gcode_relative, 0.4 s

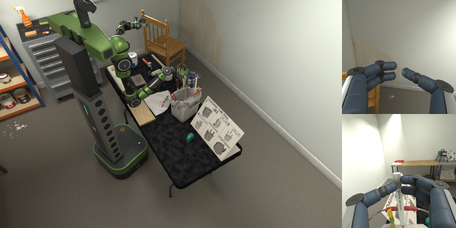R 449 -568 443, -7 -100 -1, -100 7 -1, 5, tips 0 -12 129, 12 10 131, -12 10 130. L 845 327 427, 97 -23 3, -23 -97 -2, 9, tips 0 14 129, 12 -12 130, -12 -12 131. Base. Camera -612 -1259 1565, 48 42 -77, 66 -75 -1

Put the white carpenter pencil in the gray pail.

T1 G91 G1 X0.2 Y-0.3 Z-13.3 A-0.1 B0.1 C-0.5 S0.0
T2 G91 G1 X0.0 Y0.0 Z0.0 A0.0 B0.0 C0.0 S8.9
